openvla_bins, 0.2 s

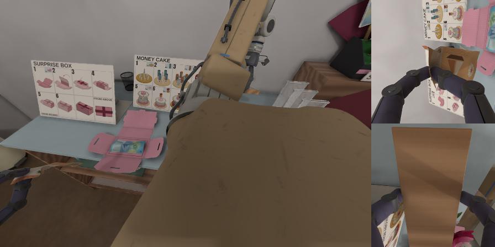R 260 -173 591, -18 88 44, 8 46 -89, 70, tips 0 -46 146, 0 40 146. L -336 111 256, 15 -65 74, -1 75 66, 0, tips 0 3 146, 0 -8 147. Base. Head -80 46. Camera 1345, 0 -69 -73

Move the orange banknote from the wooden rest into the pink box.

143 144 145 143 139 126 110 128 128 128 128 128 128 128 128 128 128 128 128 0 128 128 128 128 128 128 128 128 128 128 128
